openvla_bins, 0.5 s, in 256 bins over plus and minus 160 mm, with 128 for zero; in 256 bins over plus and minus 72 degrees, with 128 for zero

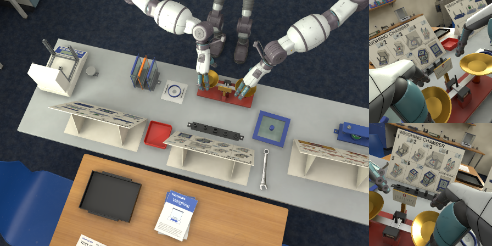R 131 -240 1985, 30 42 86, -37 88 -30, 119, tips 21 -14 152, 30 124 155, 5 130 154. L 311 -196 1959, -12 23 97, 57 -78 26, 119, tips 22 14 152, 30 -130 154, 5 -130 154. Base. Camera 1933, -6 -34 -94

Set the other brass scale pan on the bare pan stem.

100 91 102 128 128 128 255 128 128 128 128 128 128 128 128 128 161 106 93 128 128 128 255 128 128 128 128 128 128 128 128 128 128 128 128
